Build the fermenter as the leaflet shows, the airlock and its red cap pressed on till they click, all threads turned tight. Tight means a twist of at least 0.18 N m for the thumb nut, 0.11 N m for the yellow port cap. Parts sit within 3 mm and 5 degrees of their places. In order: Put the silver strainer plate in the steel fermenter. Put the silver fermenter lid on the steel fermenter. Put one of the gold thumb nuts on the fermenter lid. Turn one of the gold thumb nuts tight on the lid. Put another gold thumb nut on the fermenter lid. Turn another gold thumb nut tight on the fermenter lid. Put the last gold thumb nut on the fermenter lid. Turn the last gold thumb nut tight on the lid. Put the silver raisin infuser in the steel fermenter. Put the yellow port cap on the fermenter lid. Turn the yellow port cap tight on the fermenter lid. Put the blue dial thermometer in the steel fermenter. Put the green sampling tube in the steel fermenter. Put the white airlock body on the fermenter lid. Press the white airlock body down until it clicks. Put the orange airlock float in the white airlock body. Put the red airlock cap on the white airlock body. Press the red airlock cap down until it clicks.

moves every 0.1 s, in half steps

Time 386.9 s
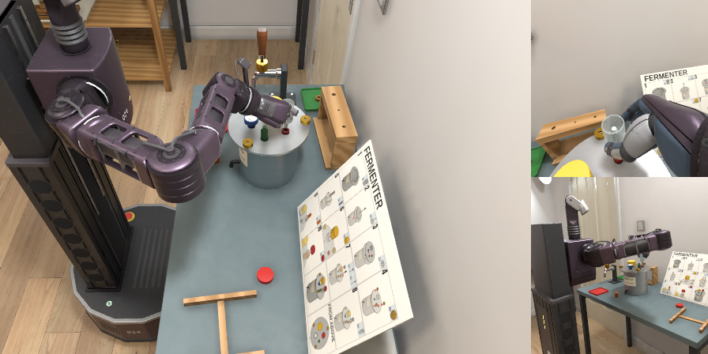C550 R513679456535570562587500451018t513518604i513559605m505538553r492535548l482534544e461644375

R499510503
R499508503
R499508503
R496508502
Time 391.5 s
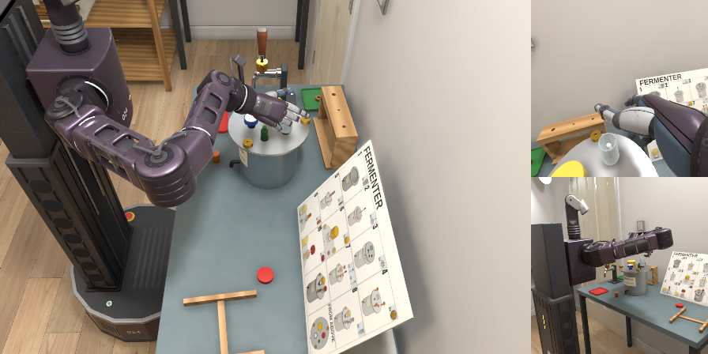C550 R511675453534570562588500452029t559546591i517604595m502573606r489549593l481537573e458642371

Rt488542471i505513490m502552484r496572490l485565500
Rt488520485i503507493m501521485r500528488l494541487
Rt496502500i499495505m501501499r501504497l500510493
Rt498488509i493469520m499469515r501478513l500498501
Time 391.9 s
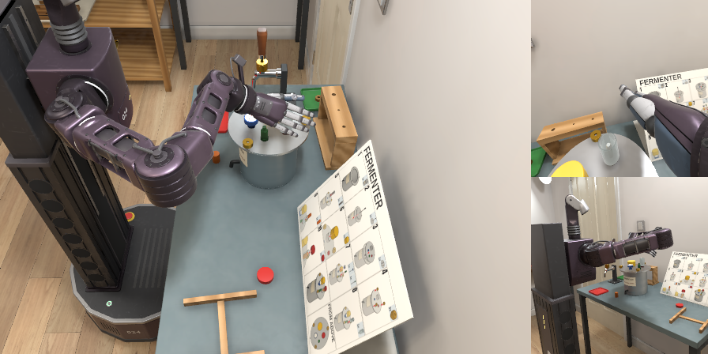C550 R511675453534570562588500452022t549585564i521615588m503624590r485615588l466598576e458642371

Rt491476512i492440523m500427506r503443509l505466512
Rt481465507i495433513m501419476r506422481l513439496
Rt474462497i499451502m502443461r505440459l515440474
Rt479472496r504472461l506464466
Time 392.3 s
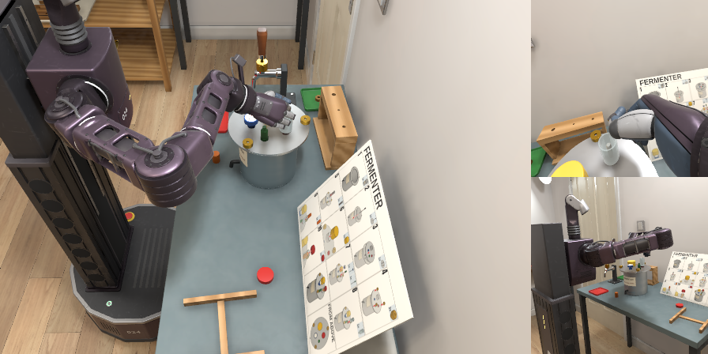C550 R511675453534570562588500452000t528549572i514546606m504538572r491535569l477535567e458642372

Rt486484495i501490498r501495481l503491476
Rt495495498m501499494r500499494l503500493
R499500503t498498498i500498499r500500496l502500496
R501500506490494498500t499499499i500499500
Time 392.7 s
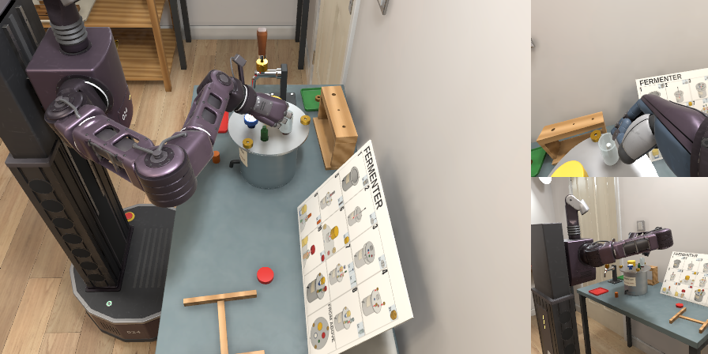C550 R511675453534571562588500452000t519538568i515540604m505536563r492534557l481532552e458642372

R503502510478486495500m500500499l501500497
R503502512470480493500t499499499i500499500
R503502512469478491500
R503502512471478490500
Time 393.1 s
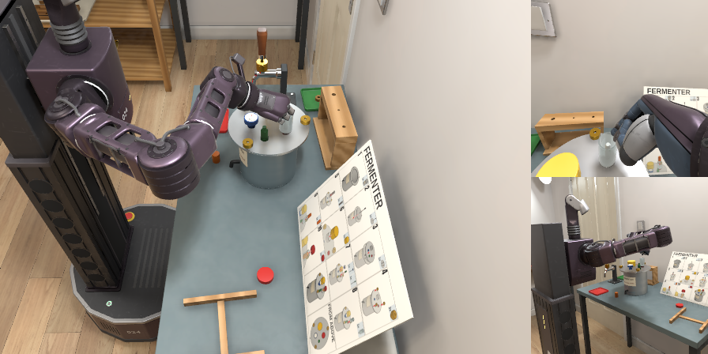C550 R512676454530580552593487466000t518537567i514540605m505536563r492534556l482532550e459640374

R503502512472478487500
R503504512473476486500
R502504513475476485500
R501502511479480488500
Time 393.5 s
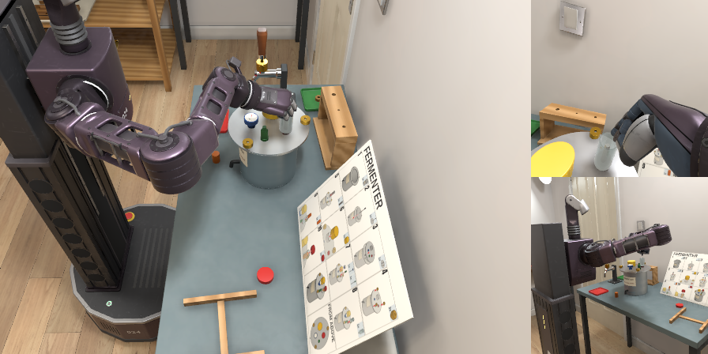C550 R513677456531586542595474484000t518537567i514540604m505536563r492534556l482532550e460638376

R500500509484486490500
R500500504491492495500
hold
hold
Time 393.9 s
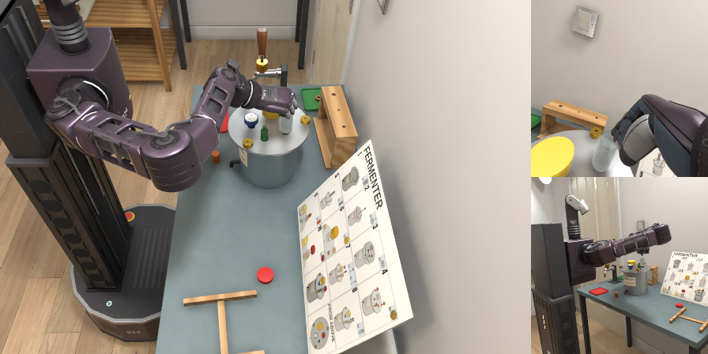C550 R513677456531587538595470491000t518537567i514540604m505536563r492534556l482532550e460638376

hold
hold
R499500503
hold
hold
R499498503499500498500
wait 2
R498502501
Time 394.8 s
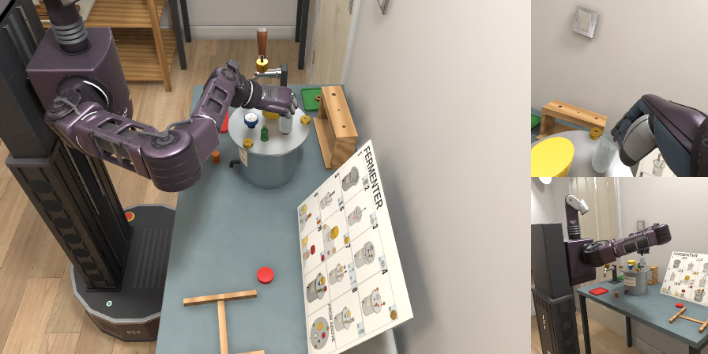C550 R513677456532587538595470490000t518537567i514540604m505536563r492534556l482532550e460638376

R498506501
R498510501
R499510503
R499512503e501500502
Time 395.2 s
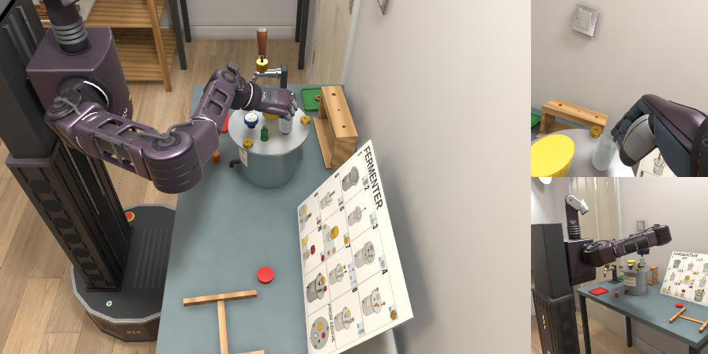C550 R513678456532587538595470490000t518537567i514540604m505536563r492534556l482532550e461639376

R499512503
R499510503
R496510502
R496512502
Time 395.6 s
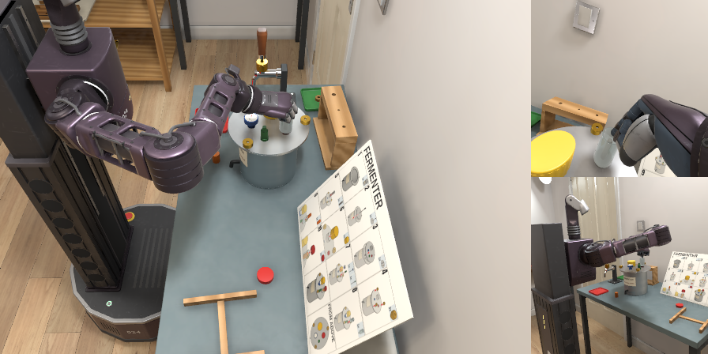C550 R513681456532587538595470490000t518537567i514540604m505536563r492534556l482532550e461639376

R498512501
R499510503
R499508503
R499508503
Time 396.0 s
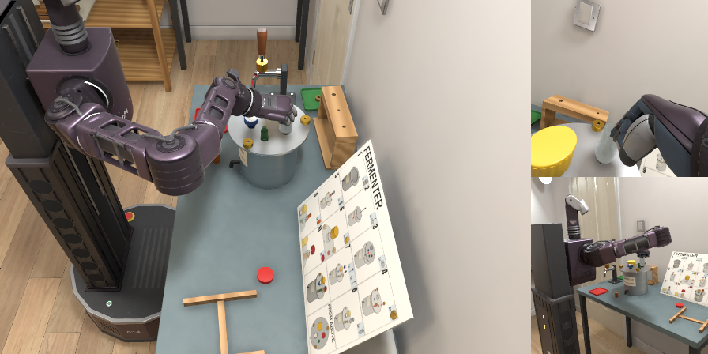C550 R513683456532587538595470490000t518537567i514540604m505536563r492534556l482532550e461641376

R499506503
R499506503
R498508501i500501500
R498510501
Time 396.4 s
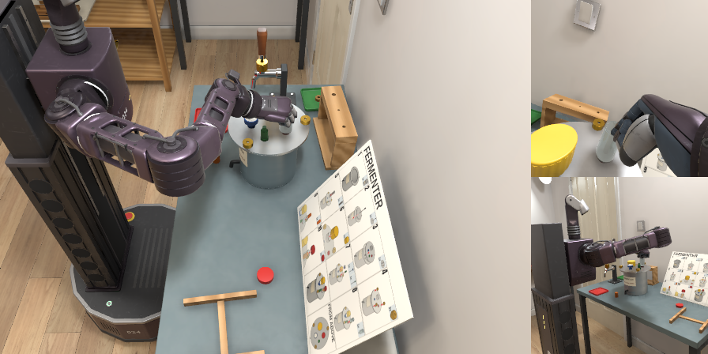C550 R513684456532587538595469490000t518537567i515540604m505536563r492534556l482532550e462642376

R498512501
R499514503
R499516503i499502501
R499518503
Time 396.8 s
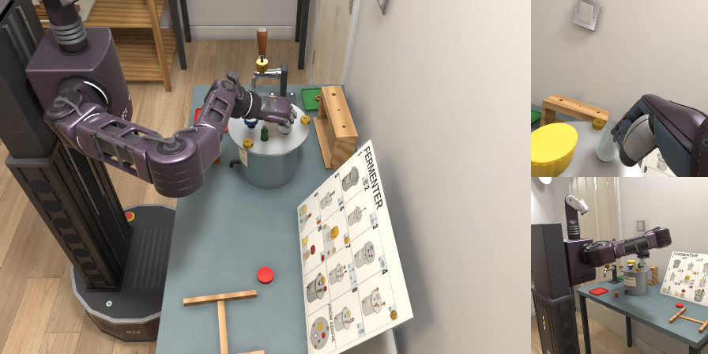C550 R513684456533586539594469490000t518537567i515539604m505536563r492534556l482532550e462642376

R499522503
R501524502
R501526502
R501528502
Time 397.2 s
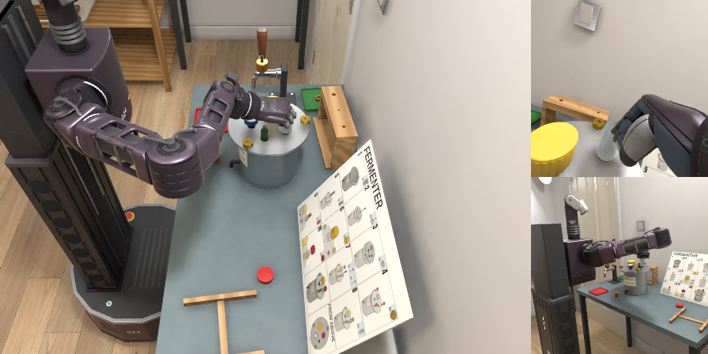C550 R513685456533586539594468490000t518537567i514541605m505536563r492534556l482532550e462643376

R501530502
R503534501
R504502503499500503500
hold
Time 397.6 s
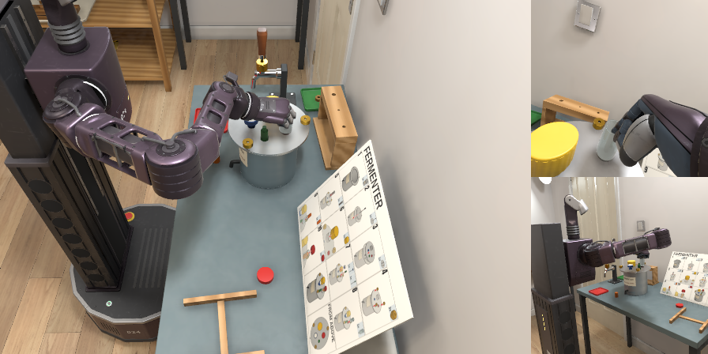C550 R513684456533586539594468490000t518537567i514542605m505536563r492534556l482532550e462643376

Ri500499500
hold
hold
hold
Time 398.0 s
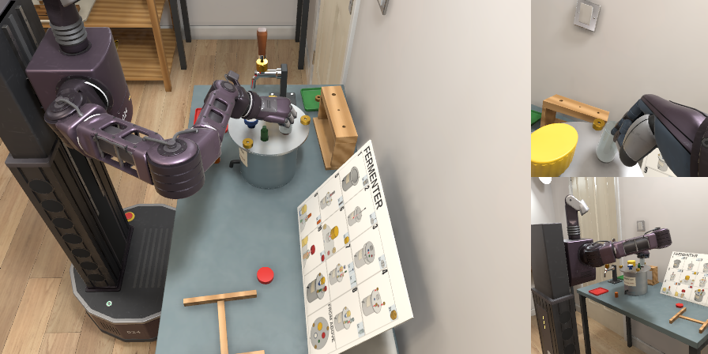C550 R513684456533586539594468490000t518537567i514540605m505536563r492534556l482532550e462643376

R500488500499500503500
R500472500
R499456503
R497452504
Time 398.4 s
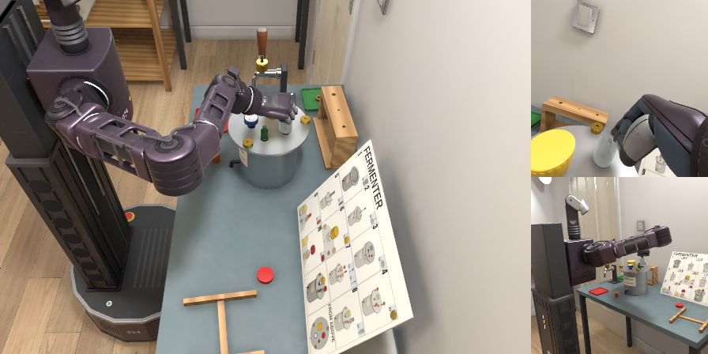C550 R513680456532587539595470490000t518537567i514540605m505536563r492534556l482532550e461640376

R499456503
R498466501
R498482501
R498492501
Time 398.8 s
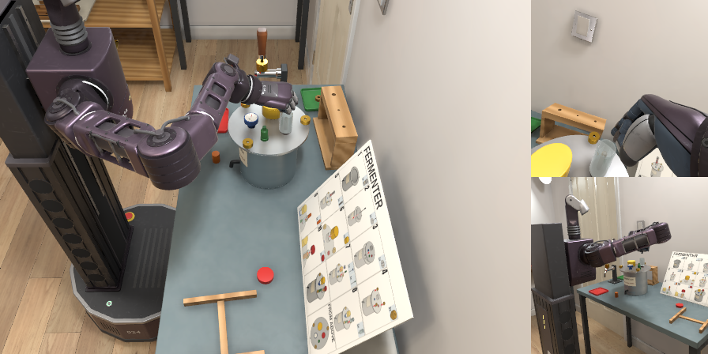C550 R513673456532587539595470490000t518537567i514540605m505536563r492534556l482532550e460636376

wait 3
R499500503
hold
R500500504
hold
hold
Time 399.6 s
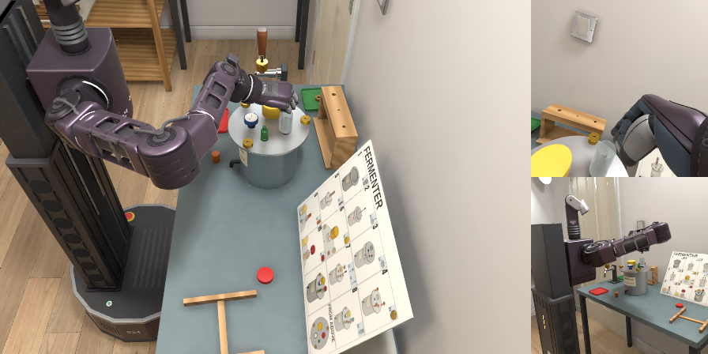C550 R513673456532587539595470490000t518537567i514540605m505536563r492534556l482532550e460636376

R499500503
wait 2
Rt500500502i500502501
Rt499499514i498514503
Rt497484532i498531503
Rt495461534i498542499
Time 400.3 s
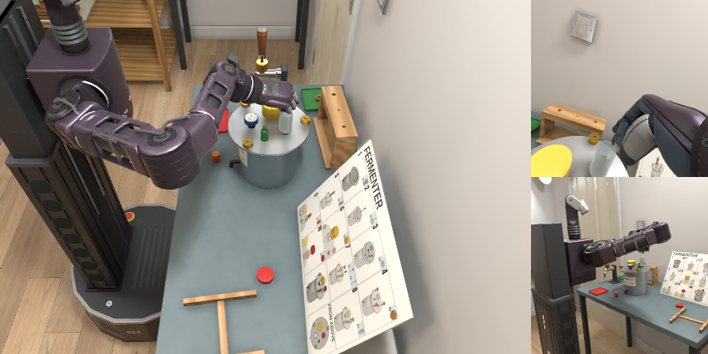C550 R513673456532587539595470490000t517536581i513552607m505536563r492534556l482532550e460636376

Rt496457523i500537496
Rl501500500
Rt499483499
Rt500492498
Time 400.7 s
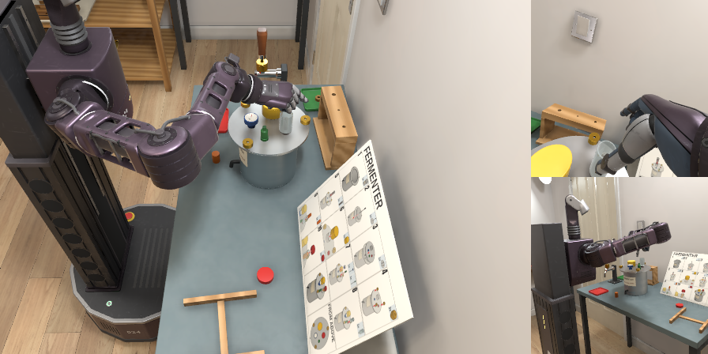C550 R513673456532587539595470490053t513495604i513584605m505536563r492534556l482532550e460636376

Rt500496499
hold
Rt500499500
B499500500
B493497500
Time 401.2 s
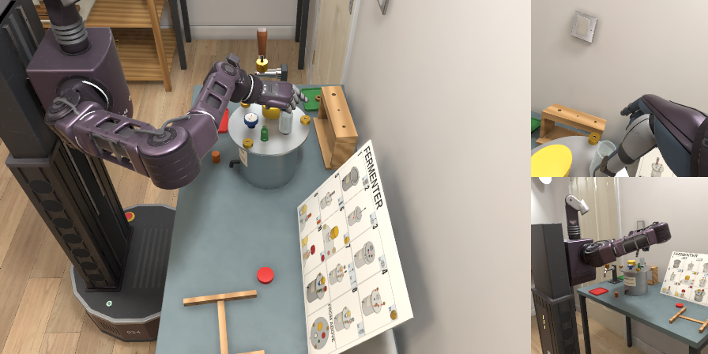C550 R513673456532587539595470490059t513489603i513586605m505536563r492534556l482532550e460636376

B482493500
B470488500
B459484499
B451481499
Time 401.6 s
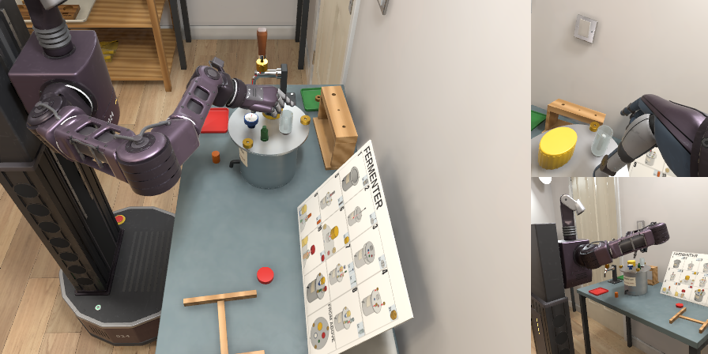C550 R505673453531587539595470491059t513489603i513586605m505536563r492534556l482532550e448636371

B445479500
B440477500
B440477500
B441477499
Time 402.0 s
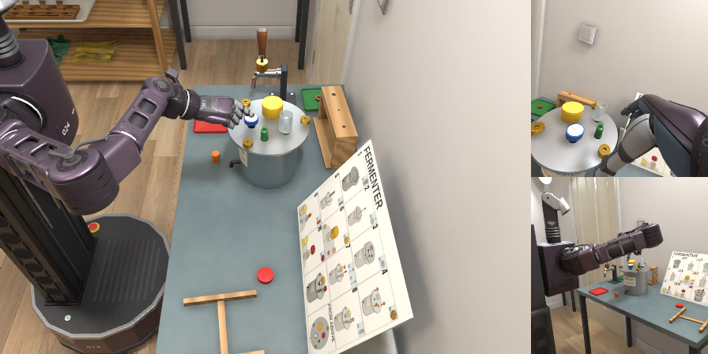C550 R477673441532587539595470490059t513489603i513586605m505536563r492534556l482532550e424636361

B444478499
R499502503498500501500 B450481499
B459484500
B470489500
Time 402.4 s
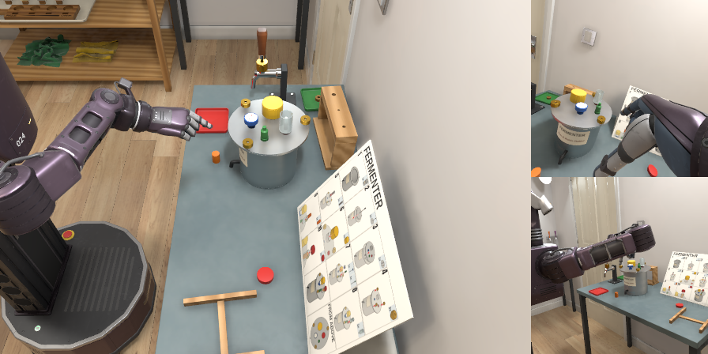C550 R455673432532587538595469490059t513489603i513586605m505536563r492534556l482532550e402636353

R507502505 B482493500
R506502504 B493497500
hold
hold
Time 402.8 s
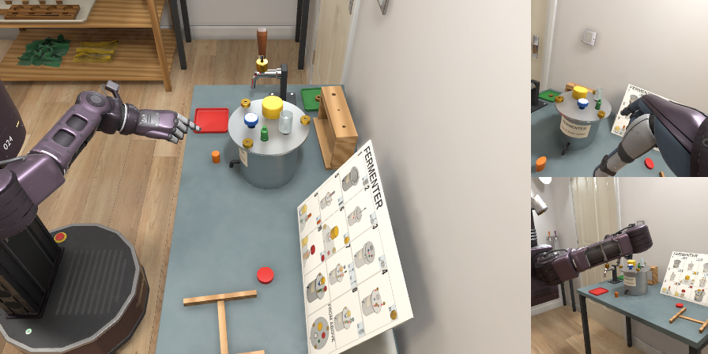C550 R451673431532587538595470490059t513489603i513586605m505536563r492534556l482532550e398636351

hold
hold
hold
hold
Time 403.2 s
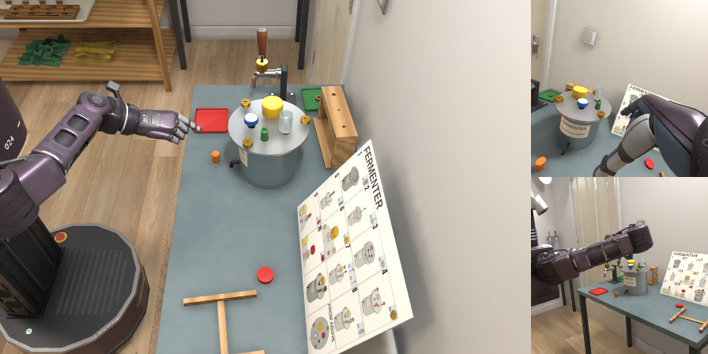C550 R451673430532587538595470490059t513489603i513586605m505536563r492534556l482532550e398636351

R500502504t500501501i500501500
R501516515505508502500t500512501i500488500
R503536530512516505500
R507556546519524506500t500515501i500489500
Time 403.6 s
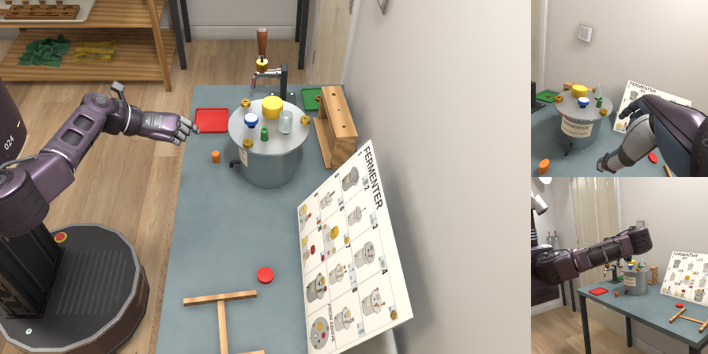C550 R452676433532586540595472485046t513498604i513576606m505536563r492534556l482532550e400638353

R507568556523528507500t500513500i500490500e547526568
R508576563526530507500t500513500i500495500e546510585
R508576563527532505500t500506500i500496500e541502593
R508578563528532502500t500504500i500495500e537508600
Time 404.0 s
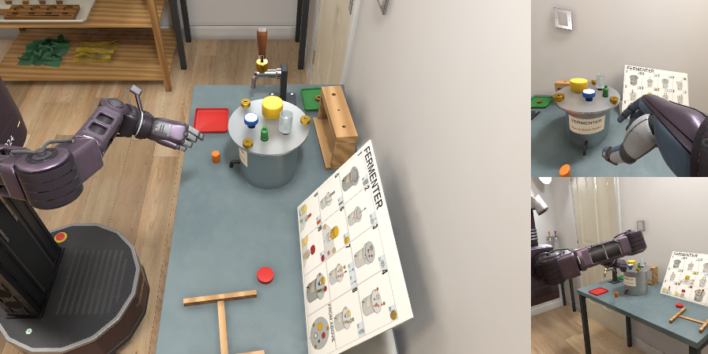C550 R454693446538579548589482459028t513512605i513568605m505536563r492534556l482532550e409641369

R508580563528532502500t500502500e533516609
R508578563527530500500t500503500e527526609
R508578563528530498500i500497500e520544601
R507576559527528496500t500508499i500492499m500500498r500500498l500501499e513556591
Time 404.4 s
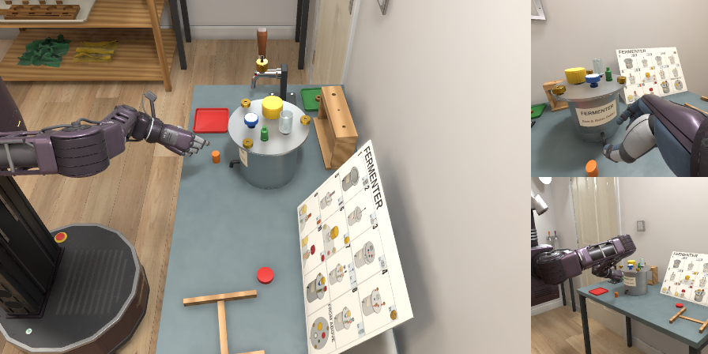C550 R457708458549570553579491439023t513515605i513563606m505536562r492534556l482532550e415647390

R508574552525526497500t500501500i499500500m500500499r500500499l500501500e505554593
R508566545522524496500i500502500m500500501r500500501
R509558536517520494500m500500501r500500501l500500501
R507546523513516496500i500502500
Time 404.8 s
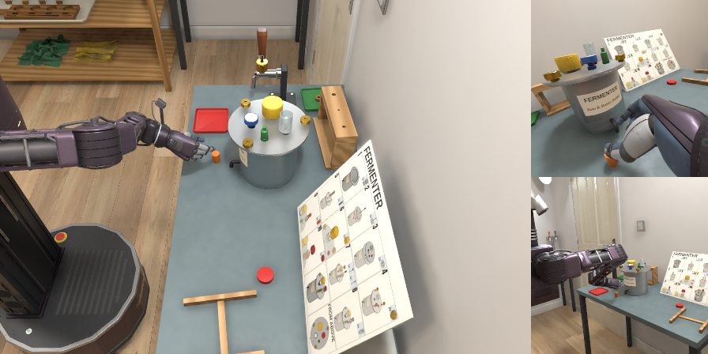C550 R459721467559560554569498427022t513516605i513563605m505536562r492534556l482533550e415658404

R505536515511510495500
R503520505505506497500
hold
R498500501
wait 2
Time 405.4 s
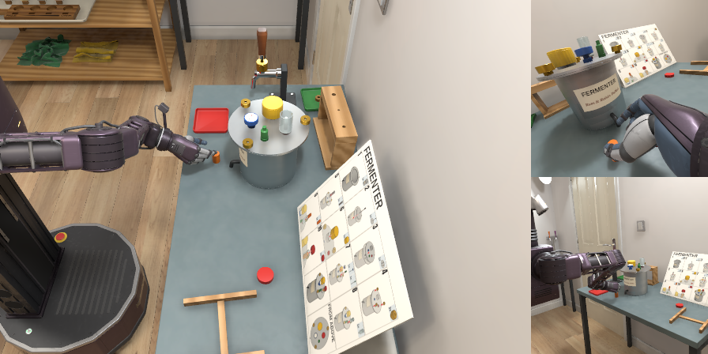C550 R460724468562558554566500425022t513515605i513564605m505536562r492534556l482533550e415664408

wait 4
R499498498
hold
hold
R498498501
hold
hold
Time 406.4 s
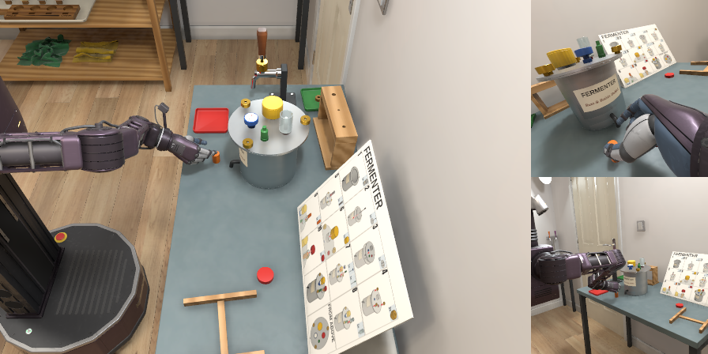C550 R460724468562558554566500425022t513515605i513564605m505536562r492534556l482533550e415664407

R504516507
R510534511e494542505
R511542513e491558504
R510540511e489556501
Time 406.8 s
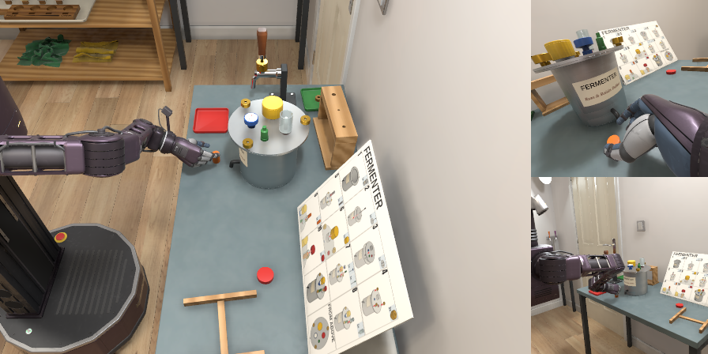C550 R461728469562558554566500425022t513515605i513564605m505536562r492534556l482533550e414670408

R507532510502500499500e490544503
R504524507e492532506
R502512504e495518504
hold
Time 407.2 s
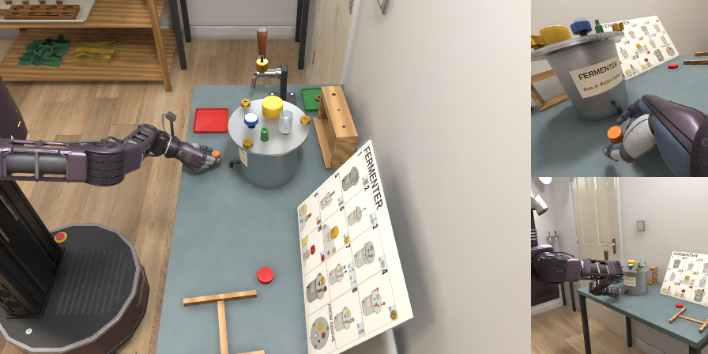C550 R463734470562557554566500424022t513515605i513564605m505536562r492534556l482533550e412677409

hold
hold
Rt500506500i500495500
hold
Ri500494500
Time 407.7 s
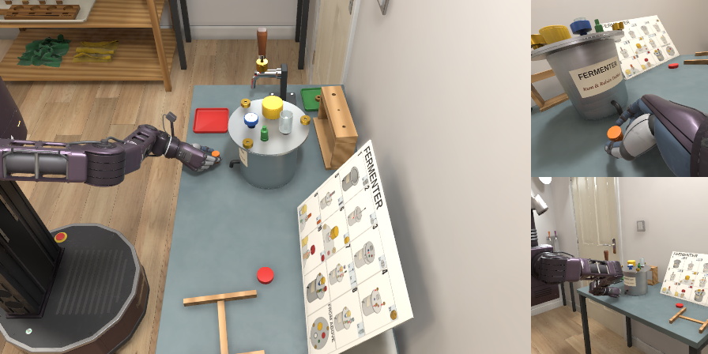C550 R463735470562557554566500424017t513519605i513561606m505536562r492534556l482533550e412677409

Rt500505500i500494500
Rt500504500i500494500
Rt500504500i500494500
Rt500500499i500498500
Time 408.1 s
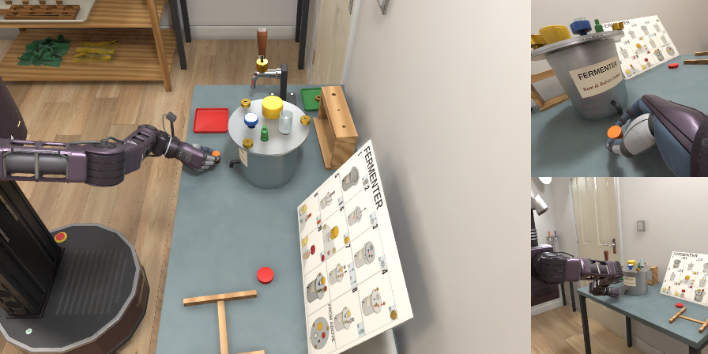C550 R463735470562557554566500424010t513523605i513555606m505536562r492534556l482533550e412677409

Rt500505498i501494498m500500499r500500499l500500499
Rt500508498i501492497m500500497r500500497l500500498
Rl501500498
Rt501508498m500500497l501500498
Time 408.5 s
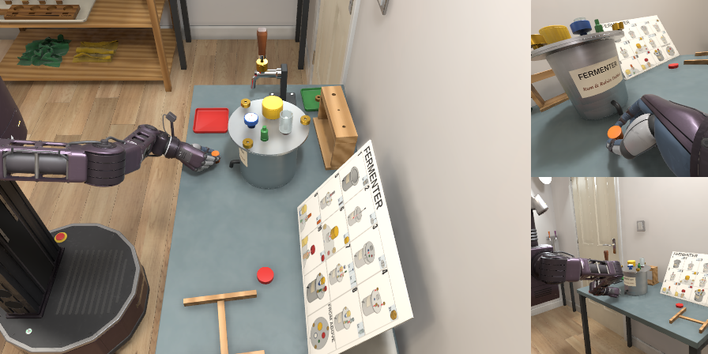C550 R463735470562557554566500424009t513523604i513554605m505537560r492534553l482533549e412677409

Rm500500497r500500498l501500498
Rt501508498r500500498
hold
Rm500500497r500500498l500500498
R498496501
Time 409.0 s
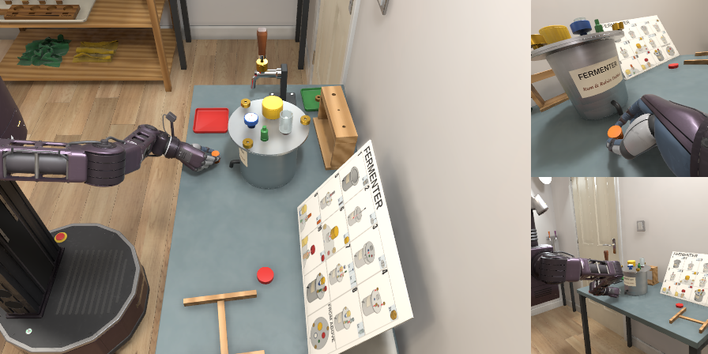C550 R463735470562557554566500424009t513524604i513554605m506537557r492534551l482533546e412677409

R498480501e503494492
R498458501e506486486
R498432501m500501499r500501499l500501499e513456489
R500416500e515418495
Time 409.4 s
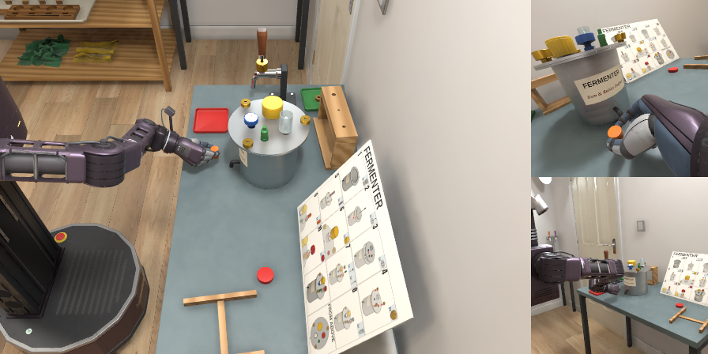C550 R463728470562557554566501424009t513524604i513554605m506537555r492534550l482533545e413673407

R501400502e513394505
R499394503
R498392501r499501499e500396496
R497390499e495400494
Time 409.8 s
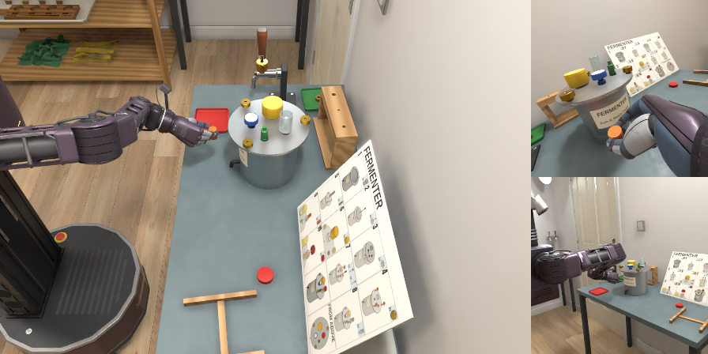C550 R463708470562557554566501425010t513524604i513554605m506538554r492535549l482534544e415654406

R498390501e489404496
R499394503e483408497
R499406503e479414502
R498416501e478426500
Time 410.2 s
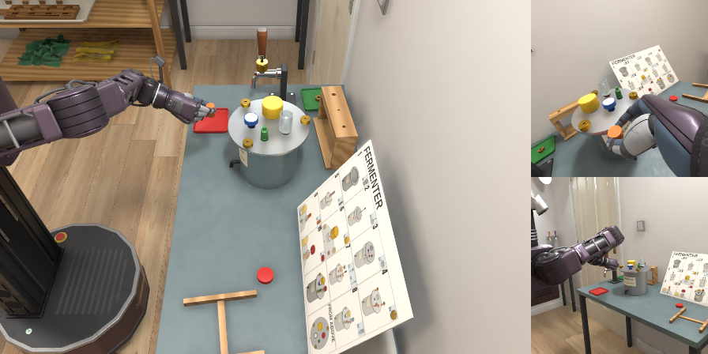C550 R463689471562557554566500425010t513524604i513554605m506538554r491535548l482534544e412635406

R498428501e478438500
R498438501e481450498
R498452501e484462499
R498464501e487470500
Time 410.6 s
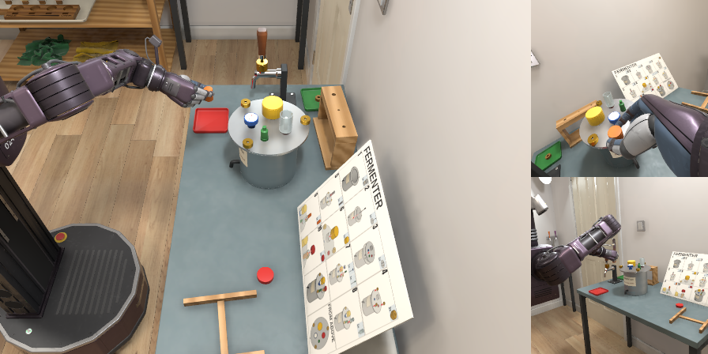C550 R463675471562557554566500425010t513524604i513554605m506538554r491535548l482534544e408624405

R498480501e490482503
hold
hold
hold
B501500500
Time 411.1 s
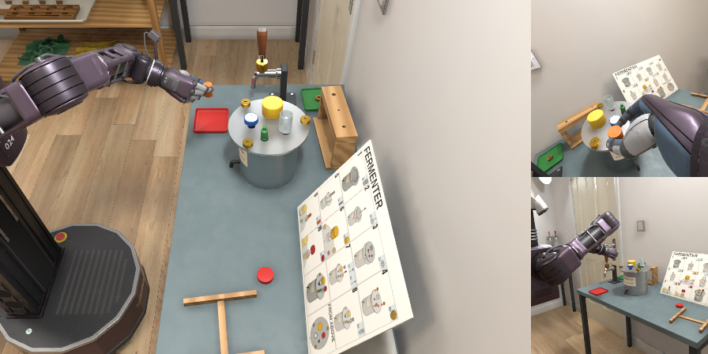C550 R463672470562557554566500425010t513524604i513554605m506538554r491535548l482534544e407622405

B509500500
B522500500
B537500500
B549500500
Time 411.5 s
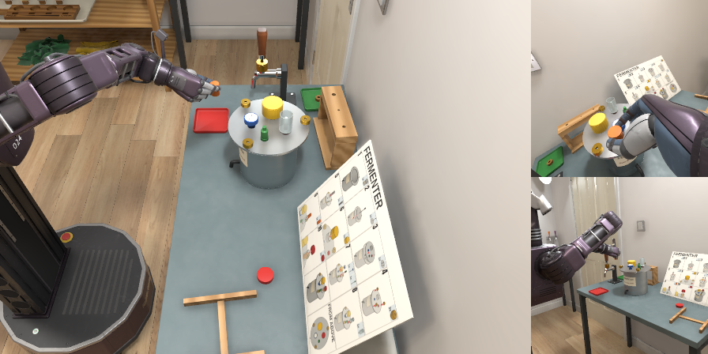C550 R470671471562557554566500425010t513524604i513554605m506538554r491535548l482534544e415622406

B555500500
B555500500
B549500500
B539500500
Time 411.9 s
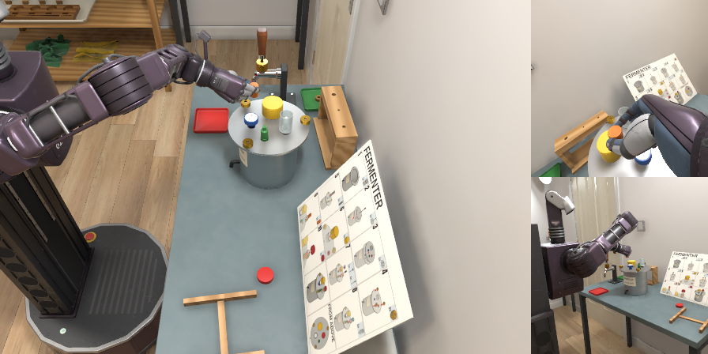C550 R492672471562557554566501425010t513524604i513554605m506538554r491535548l482534544e438622406

R494496501 B524500500
hold
hold
hold
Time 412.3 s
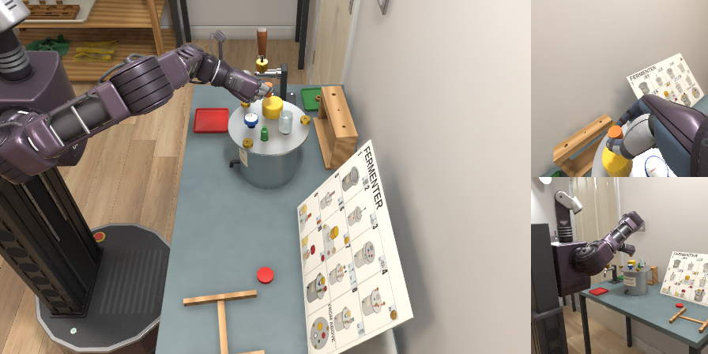C550 R500672471562557554566500425010t513524604i513554605m506538554r491535548l482534544e444622406

hold
hold
hold
hold
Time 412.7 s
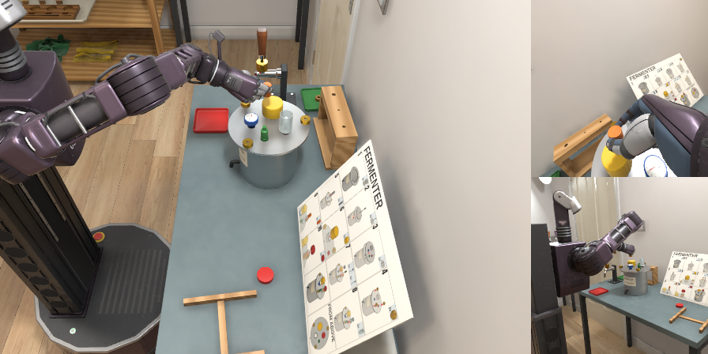C550 R500672471562557554566500425010t513524604i513554605m506538554r491535548l482534544e444622406

hold
R505482493500496500500
R515472481500490500500
R531480463500486500500
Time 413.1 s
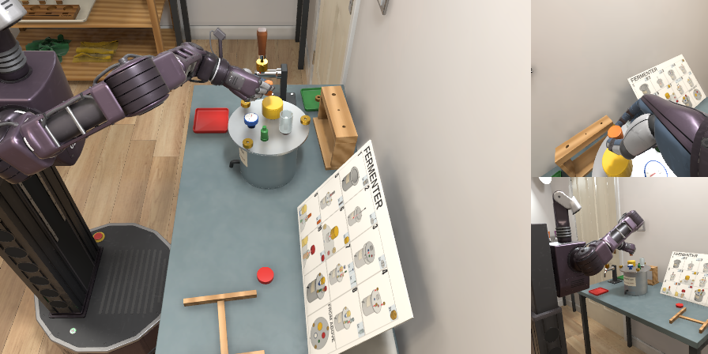C550 R501670470561557555567500426010t513524604i513554605m506538554r491535548l482534544e444621403

R540500449500484500500
R545512447499484498500
R540512454499484498500e510526437
R532510465500488500500e510532446
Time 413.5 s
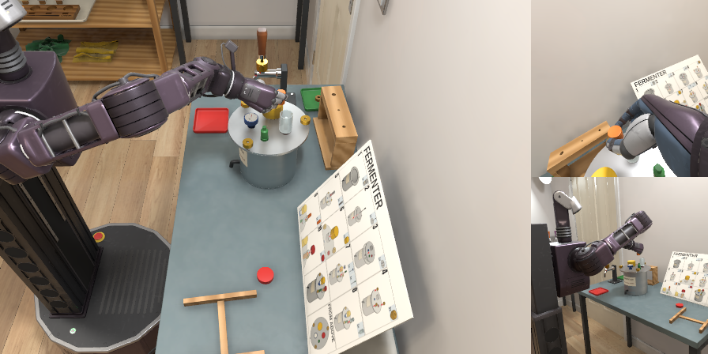C550 R510671460554557562575500434010t513524604i513554605m506538554r491535548l482534544e445624391

R523506473500492500500e508526461
R511504486
R503500496
hold
